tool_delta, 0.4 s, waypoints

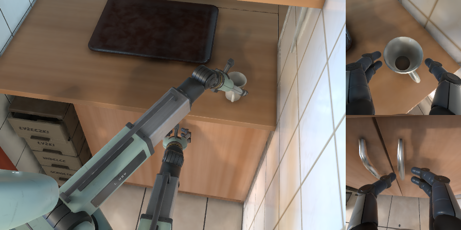R 5 1222 809, 5 56 83, 100 0 -7, 31, tips 0 -24 145, 12 24 146, -12 24 146. L 211 1023 888, 50 71 50, 70 0 -71, 93, tips 0 56 146, 12 -55 146, -12 -55 146. Camera 1945, -1 81 59, 100 1 0

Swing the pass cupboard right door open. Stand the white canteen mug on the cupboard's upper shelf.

R500500515500500500499t500500501i500498500m500498500 L500500517500500500492t500497500i500503501m500503501
